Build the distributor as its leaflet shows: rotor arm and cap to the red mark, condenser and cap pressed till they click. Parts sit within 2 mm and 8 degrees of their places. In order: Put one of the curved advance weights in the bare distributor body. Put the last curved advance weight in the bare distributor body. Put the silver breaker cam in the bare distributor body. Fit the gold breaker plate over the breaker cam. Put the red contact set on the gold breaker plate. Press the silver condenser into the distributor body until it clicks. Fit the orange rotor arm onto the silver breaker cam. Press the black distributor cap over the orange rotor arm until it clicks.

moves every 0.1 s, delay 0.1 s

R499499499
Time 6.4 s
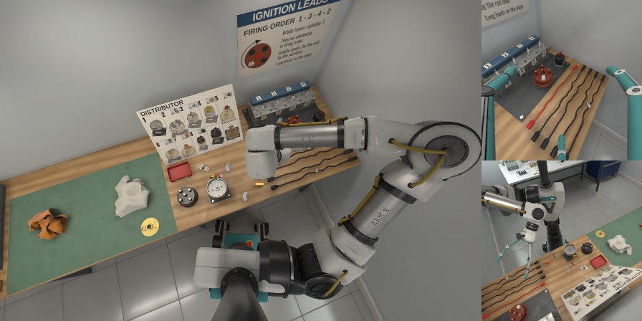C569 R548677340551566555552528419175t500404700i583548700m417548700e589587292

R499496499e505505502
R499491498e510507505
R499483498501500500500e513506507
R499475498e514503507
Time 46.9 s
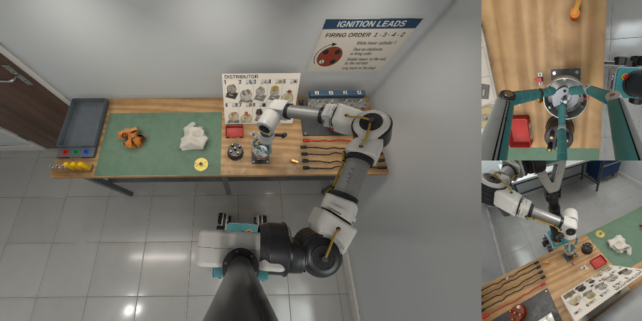C569 R528751366504600506447507416027t500481699i518511700m483510699e594634327

R499506499
R499505499
hold
hold
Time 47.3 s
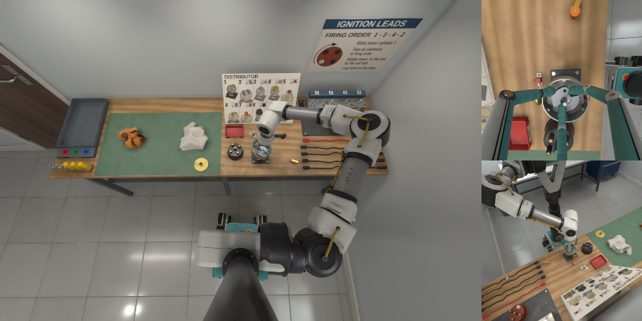C569 R528753366504600506447507416027t500481699i518511700m483510699e594635327

hold
hold
R499499499501500499500t500501500i499499500m501499500
R499498498502500498500t500501500i500500501m500500501
R498498497504500497500t500499500i501501500m499500500
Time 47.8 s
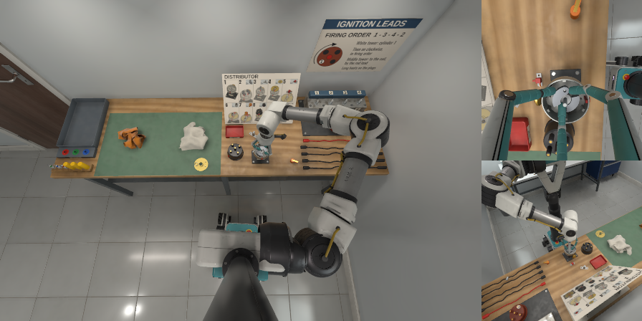C569 R528753366505600507447508416027t500481700i518511700m483511699e593635327

R498498497506501496500t500498500i502501500m498501500e498499501
R497498497508505495500i502501499e495502503
R497498497510508494500
R497498498510512493500t500498500
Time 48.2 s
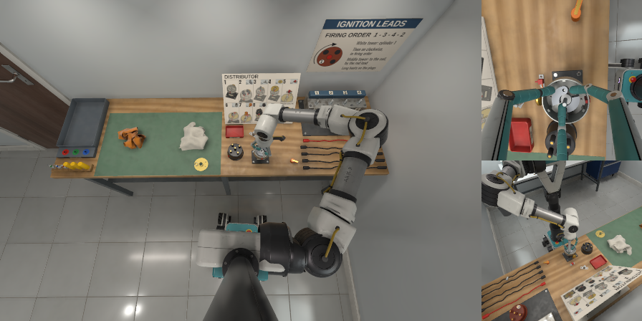C569 R528753366510599514444517419031t500479700i520512699m481511699e591634328

R496498498510514492500
R496498498510515491500i500499500
R496499499510515491500
R497499499509515491500
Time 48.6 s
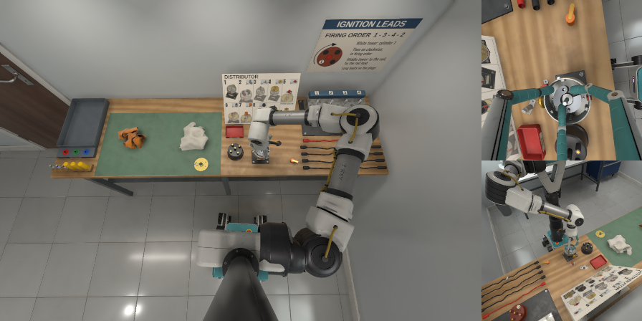C569 R528753366521595522434531431033t500477700i520512699m481512699e583632332

R497499499507515492500
R497499499505512494500m499500500
R498499500504509496500
hold
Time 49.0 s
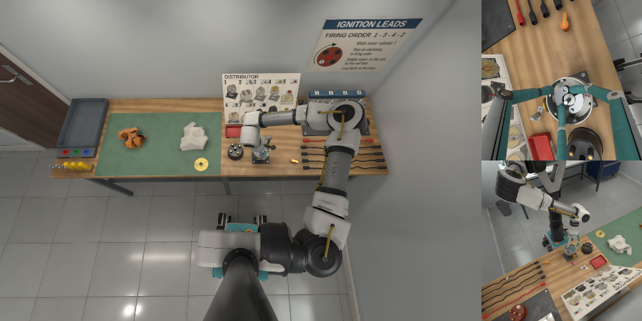C569 R529752367531592525428540443033t500477700i520511699m480512699e576633334

R499499499501503498500
hold
R499499499
hold
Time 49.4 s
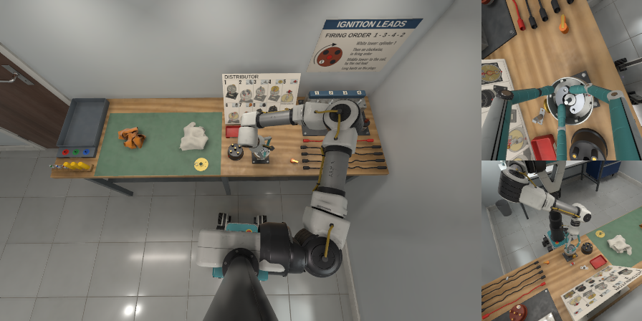C569 R529752367533591525427541446033t500477700i520511699m480512699e574633335

hold
R500494500501500500500
R501490500501500499500
R502489501502500497500
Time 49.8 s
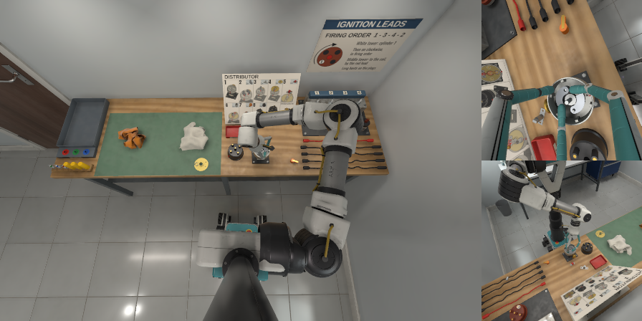C569 R529751367534591525427542446033t500477700i520511699m480512699e575632335

R503493502503500496500
R503499502
R501503501
R500506500
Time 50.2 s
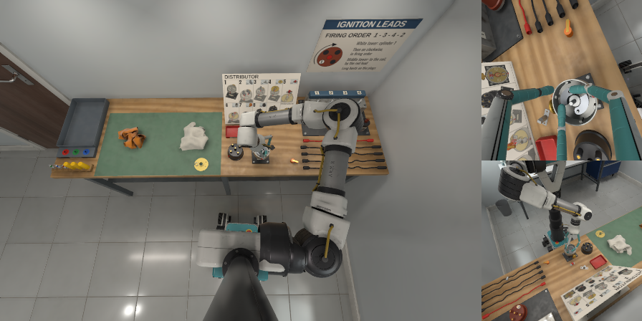C569 R531750368536589527429546447033t500477700i520511699m480512699e573631335

R499507499
R499505499
hold
hold
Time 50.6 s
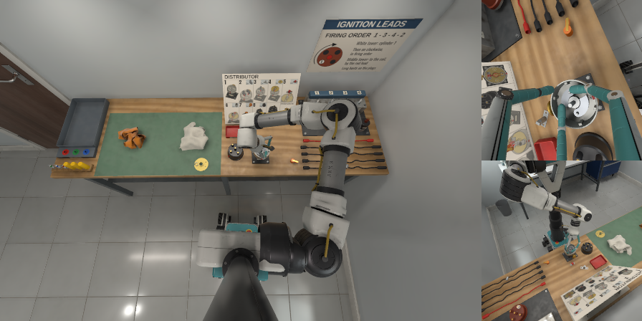C569 R531752368537589527429546447033t500477700i520511699m480512699e573633335

hold
R499493499
R499486500t500503500i498499500m502499500
R497476503500501501500t500502499m502499499
R495470510500504503500t500502499m502499499
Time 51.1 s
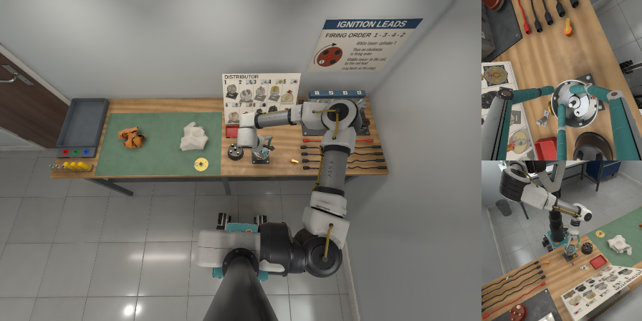C569 R531750368537589527429546447031t500479700i519511699m481511699e574631335

R489473526499511509500t500501500i499500500m501499500
R484483544499519515500t500501500i498499499m501499500e511507498
R480499558497527521500t500501500
R479513564495533524500t500500501i499500501m500500501
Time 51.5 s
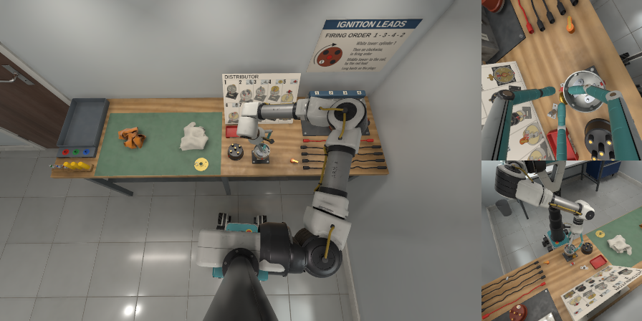C569 R527743377530593522418537457027t500480699i517510699m482510699e576632334

R480527562493536525500t500501500i499500500m501500500
R483536556493536524500m502499500
R487542543493531519500t500499500i501500500m501500500
R491542530495524515500i501500501
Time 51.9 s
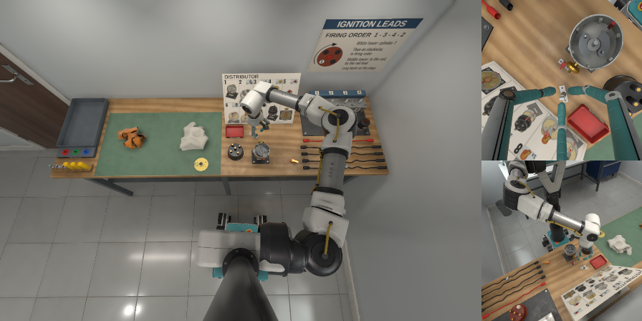C569 R519752395511599506401511490024t500481699i516510699m484509699e574649337

R494536517497515509500
R496527508499508505500m499500500
R498516503
hold
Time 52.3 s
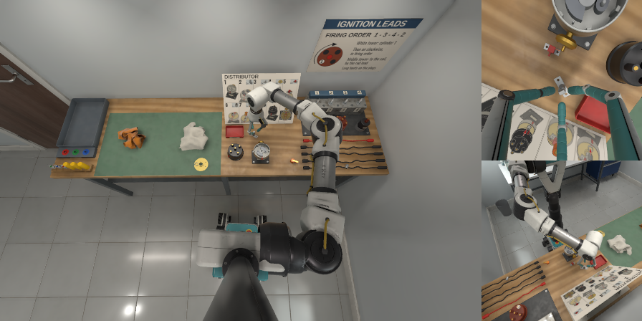C569 R517763400501600500400501507027t500480699i517510700m483510699e571658337

hold
R499500499
hold
hold
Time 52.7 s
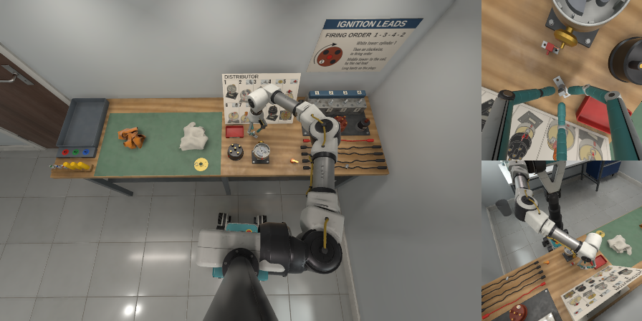C569 R517765401501600501400500508027t500480699i517510700m483510699e571659337

hold
hold
hold
R498498499
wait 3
R500504499
R500510499499501500500
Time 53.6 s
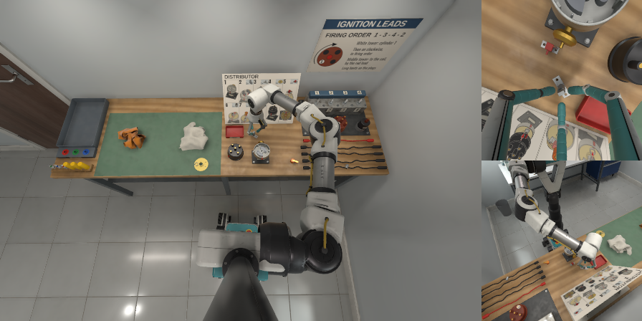C569 R517764401501600501400500508027t500480699i517510700m483510699e571659337

R500517499
R499521499
R499520498
R500515499
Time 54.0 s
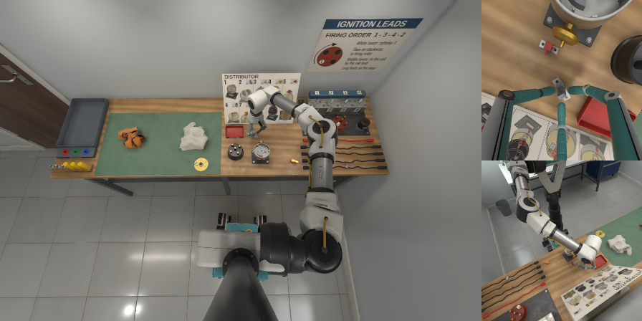C569 R517770401500600500400500509027t500480699i517510700m483510699e569663337

R500509498
hold
R499501499
hold
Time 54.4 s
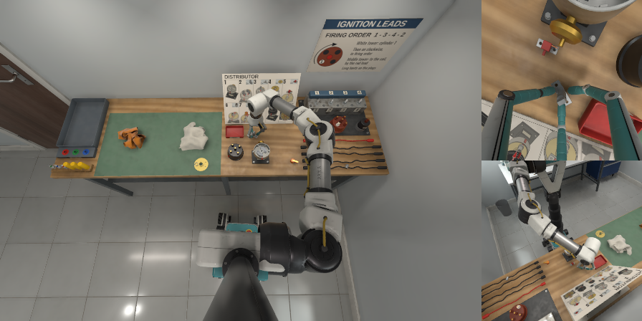C569 R517773400500600500400500509027t500480699i517510700m483510699e568665337

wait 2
Rt500503500i497498500m502499500
Rt500505500i495497500m504498500
Rt500505500
Rt500505500i495498500m504498500
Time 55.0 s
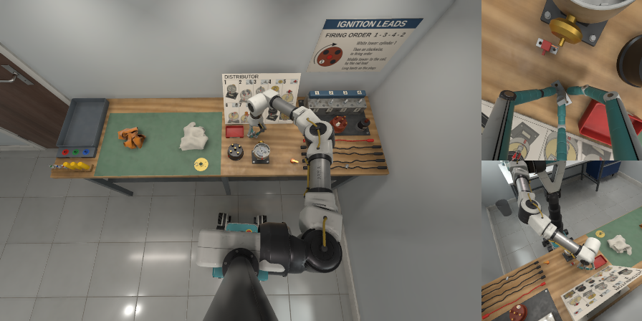C569 R517774401500600500400500509019t500484699i513508700m485508699e568665337

Rt500504500m504498500
Rt500503499i495497498m504497499
Rt500507497i490494495m510494496
Rt500511496i485491494m514492494
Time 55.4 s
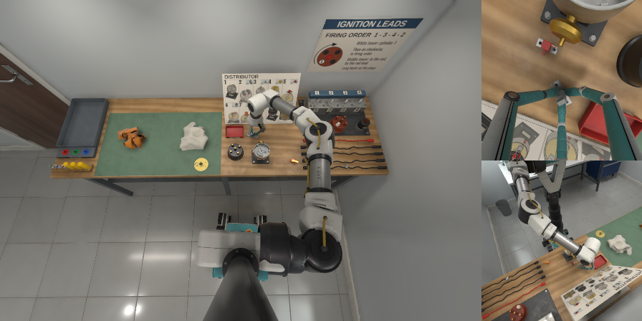C569 R517774401500600500400500509014t500487699i511506700m488507700e568665337

Rt500511496i486492494m515492494
hold
Rt500511496m515491493
Ri486493494m516490493
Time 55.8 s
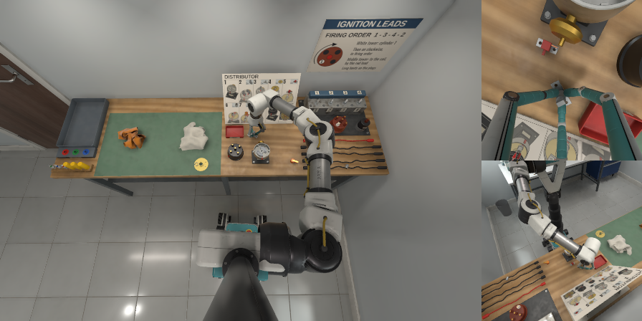C569 R517774401500600500400500509011t500488699i509505699m488507699e568665337

Ri485493494
Rt500511496
R499498499
R499495499
